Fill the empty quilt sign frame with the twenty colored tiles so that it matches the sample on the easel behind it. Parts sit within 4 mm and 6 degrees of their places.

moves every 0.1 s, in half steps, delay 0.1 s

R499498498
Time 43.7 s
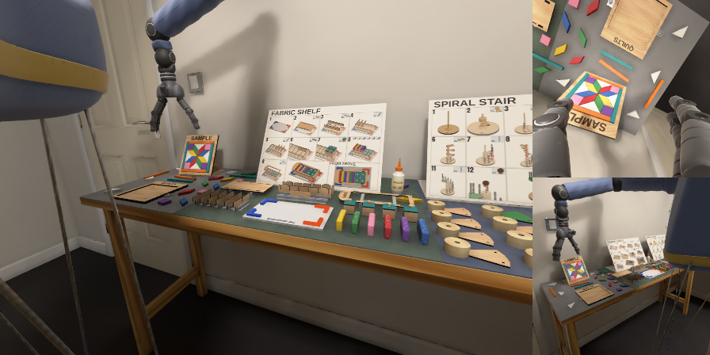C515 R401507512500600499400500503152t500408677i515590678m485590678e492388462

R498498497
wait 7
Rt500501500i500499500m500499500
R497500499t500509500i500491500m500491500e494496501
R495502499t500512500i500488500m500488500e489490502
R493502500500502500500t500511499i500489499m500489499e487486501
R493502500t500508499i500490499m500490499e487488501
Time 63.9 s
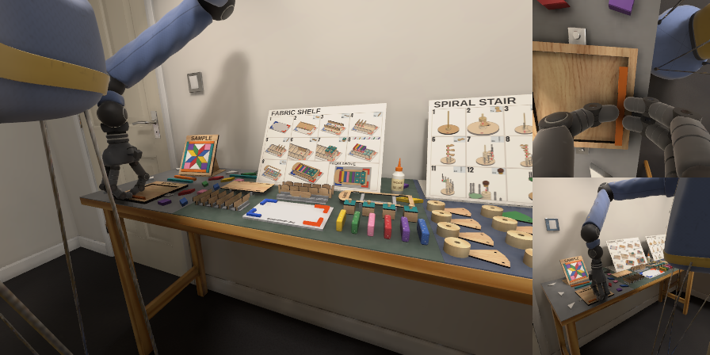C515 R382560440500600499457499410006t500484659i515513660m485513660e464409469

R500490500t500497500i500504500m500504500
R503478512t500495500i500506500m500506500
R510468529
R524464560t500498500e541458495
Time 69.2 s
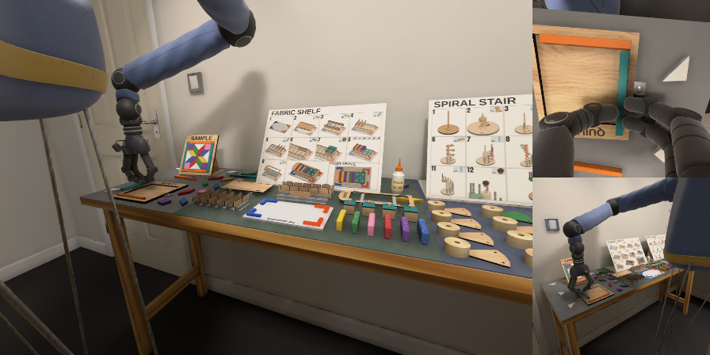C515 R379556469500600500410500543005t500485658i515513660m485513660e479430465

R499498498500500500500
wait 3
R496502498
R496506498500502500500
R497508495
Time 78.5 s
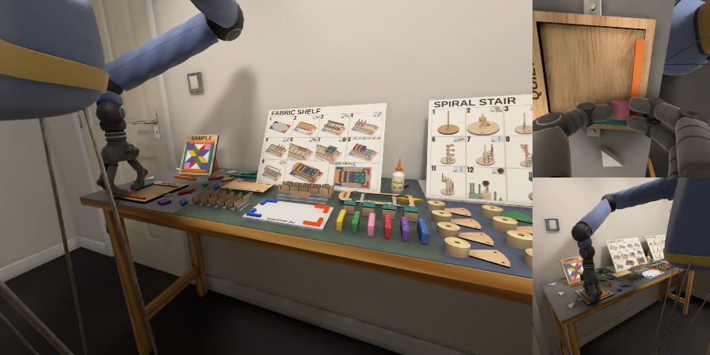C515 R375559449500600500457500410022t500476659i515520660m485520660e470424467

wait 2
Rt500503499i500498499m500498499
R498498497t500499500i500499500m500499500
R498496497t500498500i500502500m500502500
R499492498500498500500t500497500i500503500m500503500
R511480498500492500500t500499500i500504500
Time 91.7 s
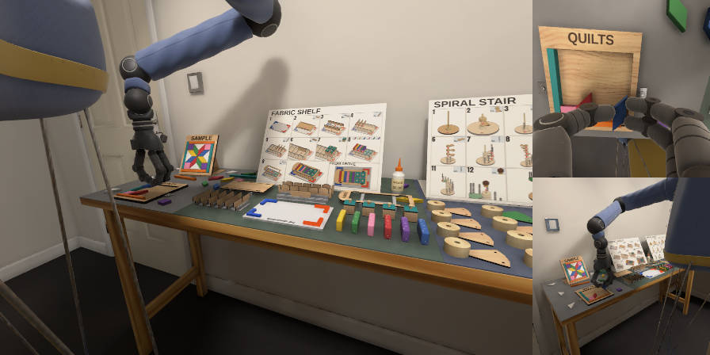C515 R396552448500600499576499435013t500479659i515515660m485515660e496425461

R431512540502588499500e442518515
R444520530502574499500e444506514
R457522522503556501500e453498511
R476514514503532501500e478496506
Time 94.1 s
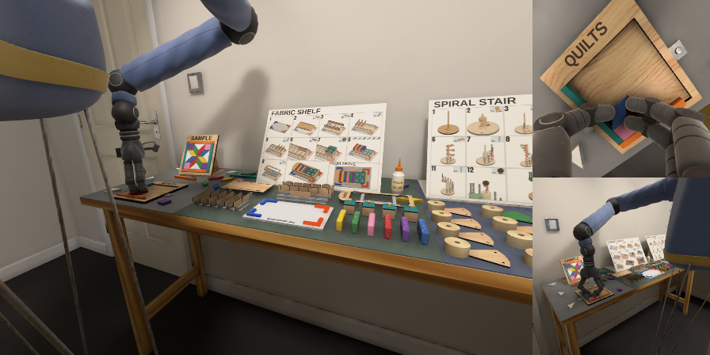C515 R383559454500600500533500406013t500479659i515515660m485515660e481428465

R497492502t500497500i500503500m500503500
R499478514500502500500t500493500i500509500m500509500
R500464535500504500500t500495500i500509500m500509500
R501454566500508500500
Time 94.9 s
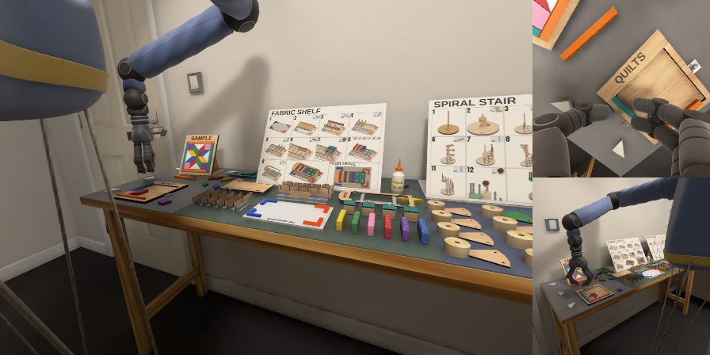C515 R384544485500600499522499403030t500472659i515525660m485525660e482417466

R500468627502512499500
R501478629502510499500
R502488631502508499500
R499500630502504499500e437502511
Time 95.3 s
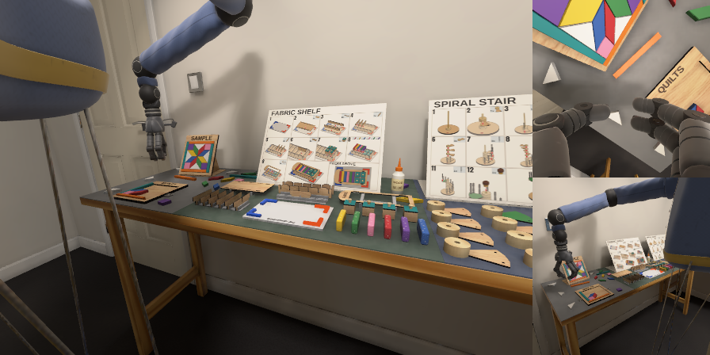C515 R384540509501600498516498401030t500472659i515525660m485525660e475414467

R498512628500502500500e424510509
R498530624502502499500
R498548612502502499500
R503566584504506500500
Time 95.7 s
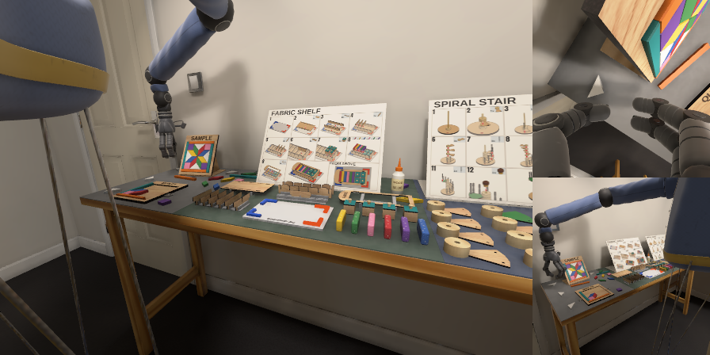C515 R385547536501600496515496401030t500472659i515525660m485525660e457419469

R506570554507510500500
R508562525509508499500
R504546507506506499500
R501526497
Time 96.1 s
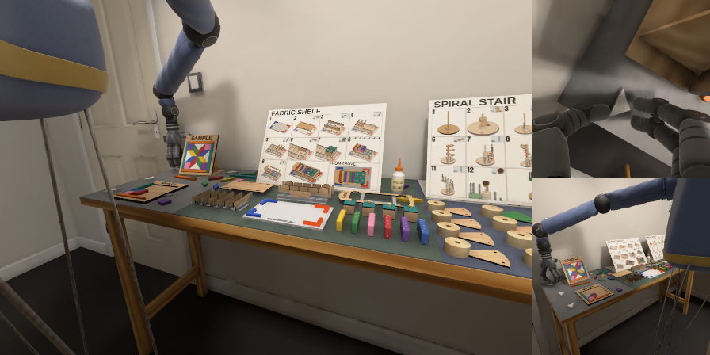C515 R386560544500600498509498400030t500472659i515525660m485525660e450429468

R500512496
R498502497503500501500
hold
hold
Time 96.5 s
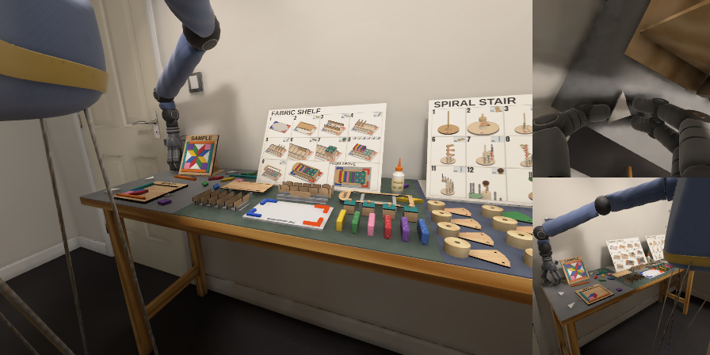C515 R386561544500600499508499400030t500472659i515525660m485525660e451430468

hold
Rt500506500i500496500m500496500
R501496497t500507500i500495500m500495500
Ri500495500m500495500
Rt500503500i500495500m500495500
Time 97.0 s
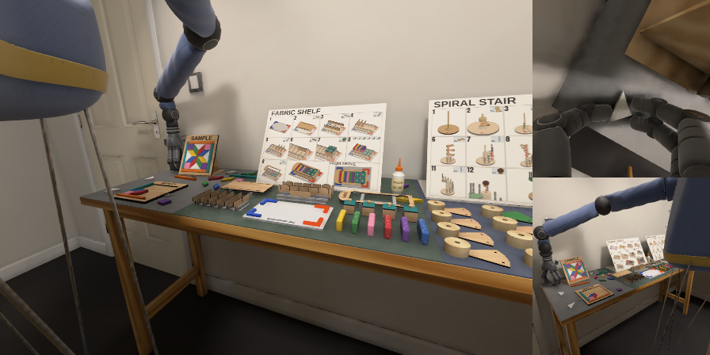C515 R386561544500600500508500400020t500479659i515521660m485521660e451430468

Rt500502500i500495500m500495500
Rt500503500i500495500m500495500
Rt500503500i500495500m500495500
Rt500499500i500498500m500498500
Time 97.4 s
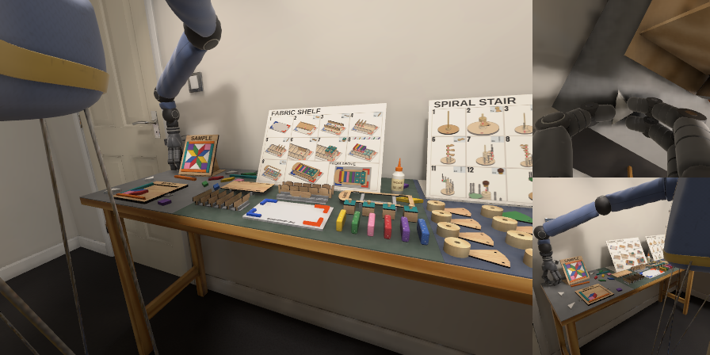C515 R386561544500600500508500400013t500480659i515517660m485517660e451430468

Rt500501498i500499499m500499499
Rt500503497i500498498m500498498
Rt500505497i500497498m500497498
hold
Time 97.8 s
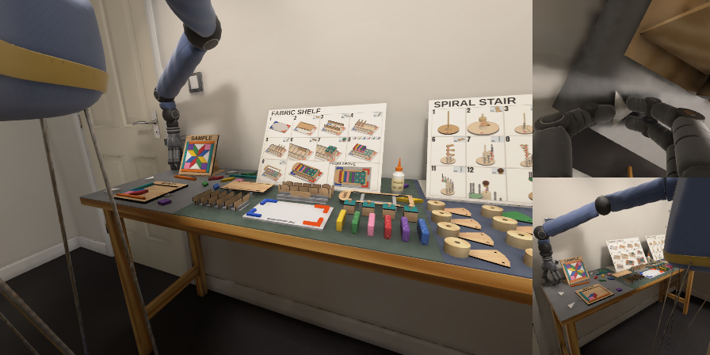C515 R386561544500600500508500400013t500480658i515516660m485516660e451430468

Rt500505498i500496498m500496498
hold
hold
R499496498
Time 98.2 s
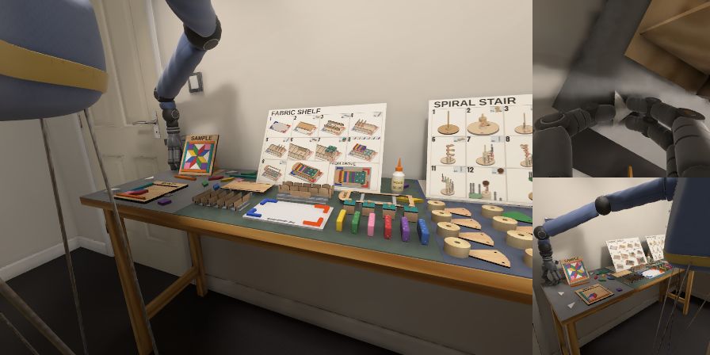C515 R386561544500600500508500400013t500480659i515516660m485516660e451430468

R499492498
R496484498500498500500
R492474493499492498500
R482462481497472499500
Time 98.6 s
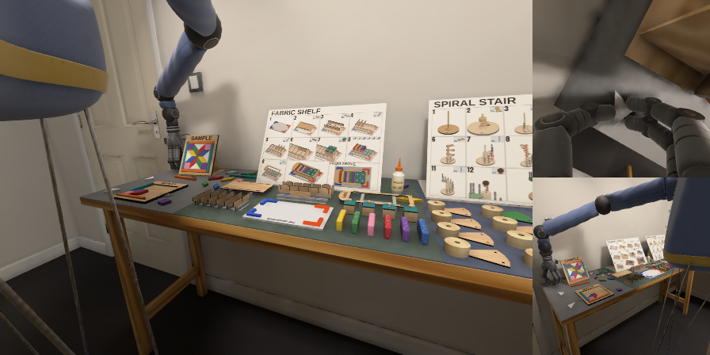C515 R385558543500600499513499401013t500480659i515516660m485516660e451428468

R473454462497452499500
R471458431497434499500
R472466403498422501500e528440505
R477478384501414502500e539442503
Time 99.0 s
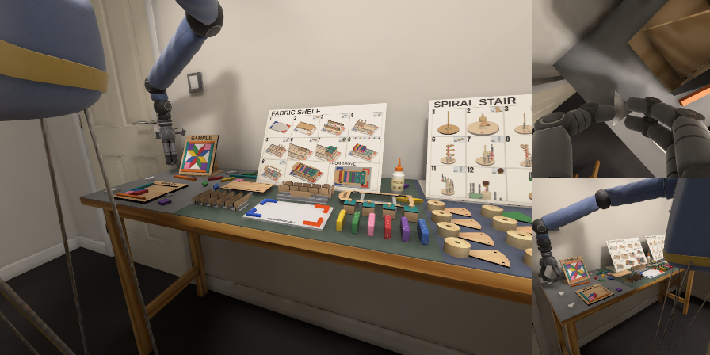C515 R380551530501600499553499415013t500480659i515516660m485516660e456416469

R482484378501412502500
R483490376498410501500
R486494376497408499500
R489496377497408499500
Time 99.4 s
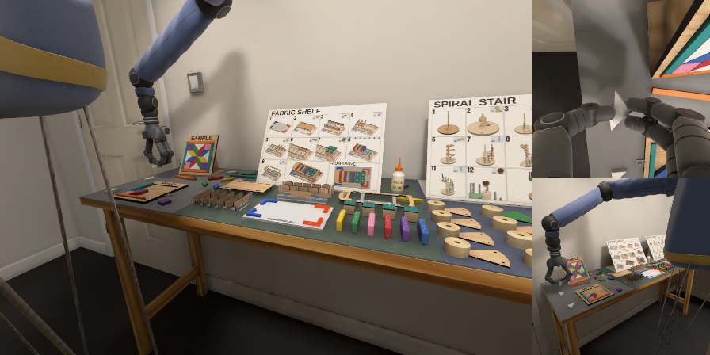C515 R377548505500600501594500466013t500480659i515516660m485516660e462405469

R497498375497408499500e501458497
R507502376499410498500e498458497
R512504377497410499500e498464497
R517508379497412499500e522498499
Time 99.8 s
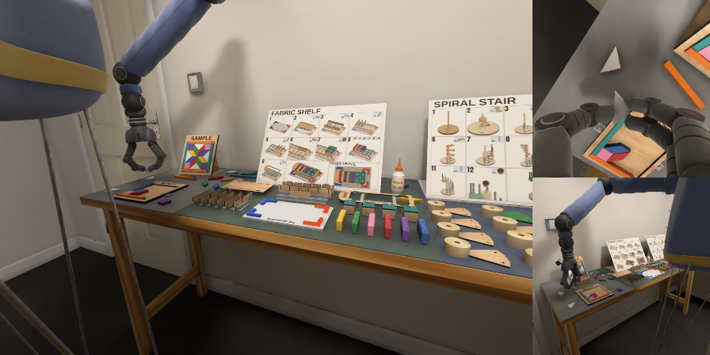C515 R378549479501600501595499532013t500480659i515516660m485516660e462395468

R523512380498416501500e530516499
R527520380497420499500e528528500
R528522389497426499500e528542500
R524526405497440499500e519542501
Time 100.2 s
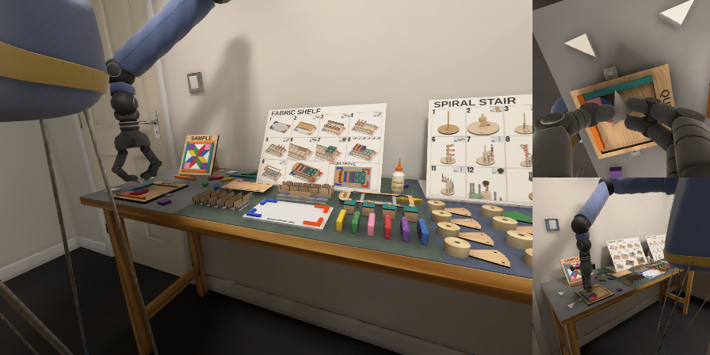C515 R384553451500600501556500583013t500480659i515516660m485516660e468400468

R519524429499456498500e505526501
R511516459499474498500
R503508482
hold
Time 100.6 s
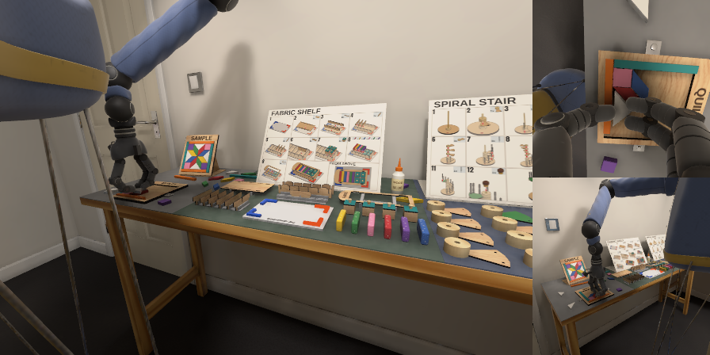C515 R386557444500600501542499591013t500480659i515516660m485516660e468403468

hold
R497498499500500500500
hold
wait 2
R498502497500502500500
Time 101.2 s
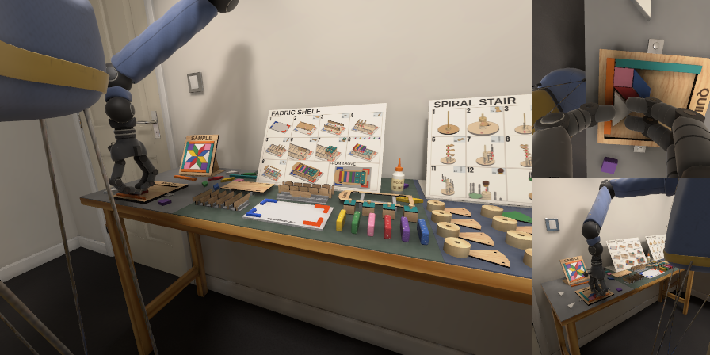C515 R386557444500600500542500591013t500480659i515516660m485516660e468404468

R497504495
R495506496
R493506500
R493504500
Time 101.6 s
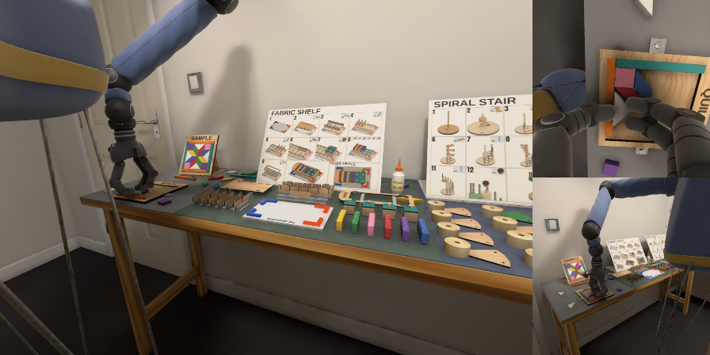C515 R386558444500600500543500590013t500480659i515516660m485516660e468405468

R492500498
hold
R496500498
hold
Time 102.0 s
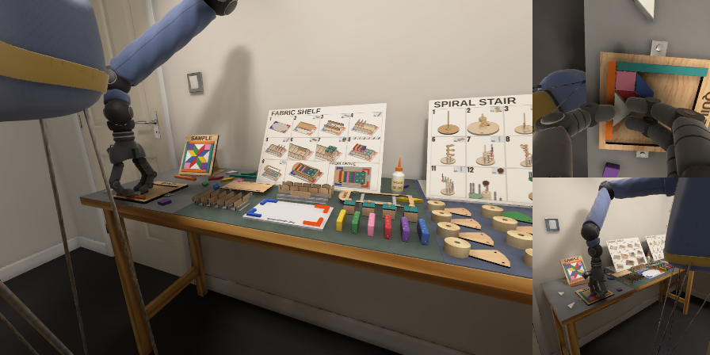C515 R385559444500600500543500590013t500480659i515516660m485516660e467406468

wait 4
R499498498t500502499i500498499m500497499
R499496498t500499500i500499500m500499500
Rt500498500i500502500m500502500
R497492499500502500500t500497500i500503500m500503500
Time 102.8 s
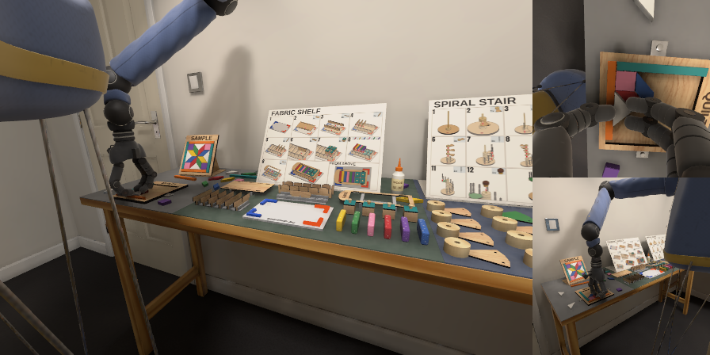C515 R385559444500600500543500590013t500480659i515516660m485516660e467405468

R494480510500510500500t500496500i500505500m500505500
R492468526500520500500i500505500m500505500
R483464554500540500500i500504500m500504500
R476468581500560500500
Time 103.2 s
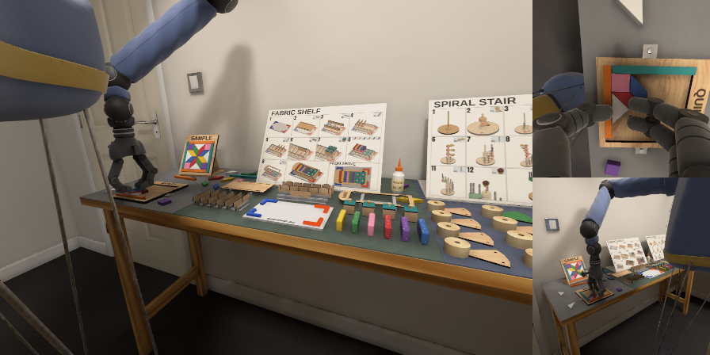C515 R383553450500600500557500582023t500476659i515522660m485522660e469403468

R470478600500574500500
R469490610502580499500e494520501
R467496614502584499500e483524503
R467498614502584499500
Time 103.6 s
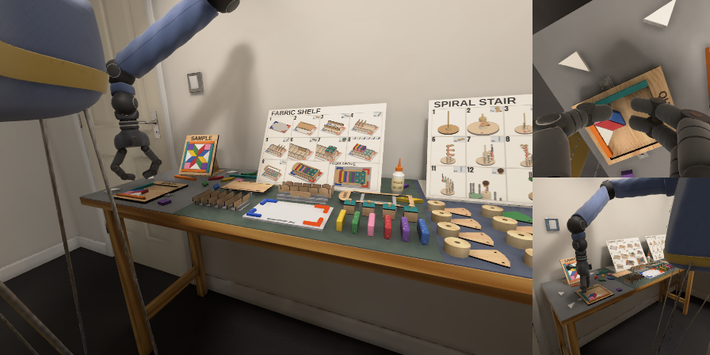C515 R378551470500600500589500545024t500476659i515523660m485523660e468406468

R466502612503582501500
R469514606503578501500
R473526592503570501500
R478536573502556499500
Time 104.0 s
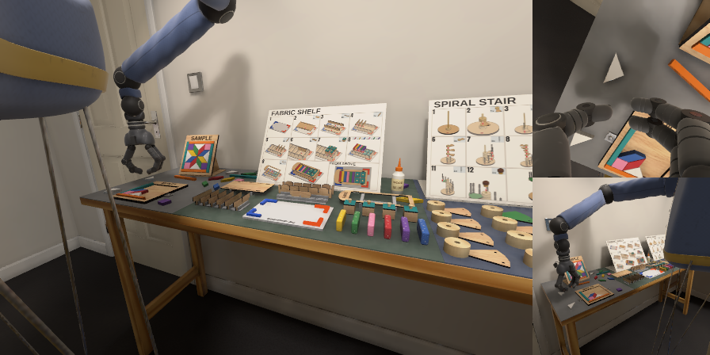C515 R372553493500600499599500487024t500476659i515523660m485523660e462415469

R485538546503534498500
R490530519504516500500
R496518505
R499508498
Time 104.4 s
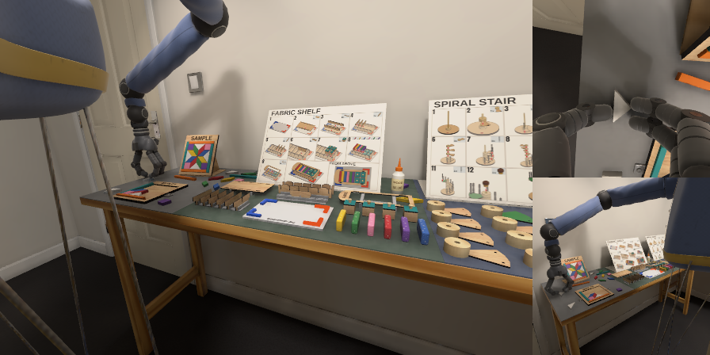C515 R369560502501600499594499465024t500476659i515523660m485523660e458422468

hold
hold
hold
R498498501t500507500i500495500m500495500
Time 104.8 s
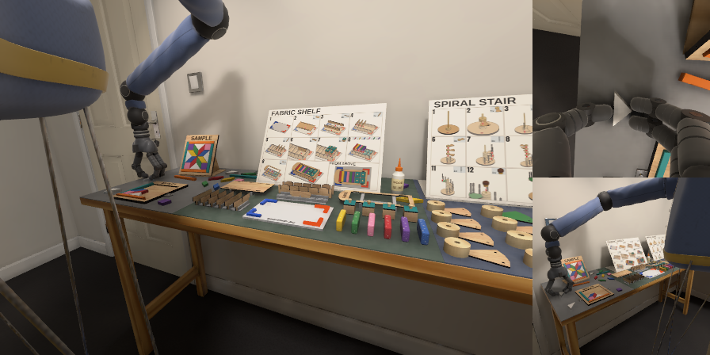C515 R369561502501600500594500465024t500476659i515523660m485523660e458422468

R497498502500498500500
Ri500495500m500495500
R497498499t500503500i500495500m500495500
Rt500498500i500495500m500499500
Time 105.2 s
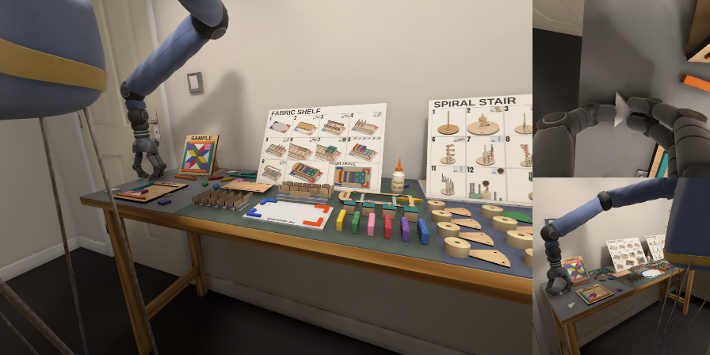C515 R369561503500600500594500466013t500482659i515517660m485518661e458422468

Rt500499499i500500499m500499499
Rt500501498i500499498m500498498
Rt500503498i500499499m500497498
Rt500502499i500499500m500498499
hold
Ri500498499
